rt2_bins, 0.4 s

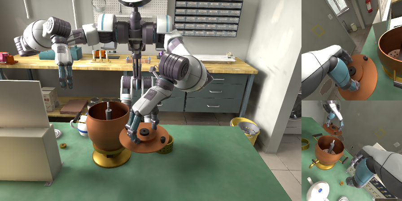R 644 -274 1147, 0 0 -100, 97 26 0, 45, tips 22 25 153, 30 90 155, 5 91 155. L 909 74 1066, -1 0 -100, -71 70 1, 78, tips 22 -9 153, 29 -108 154, 5 -107 154. Base. Camera 1518 78 1482, -90 2 -43, 1 100 2

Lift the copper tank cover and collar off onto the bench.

0 128 128 128 128 128 128 159 128 128 128 128 128 128 128 128 128 131 131 53 128 127 93 119 128 128 128 128 128 128 128 128 128 128 128 128
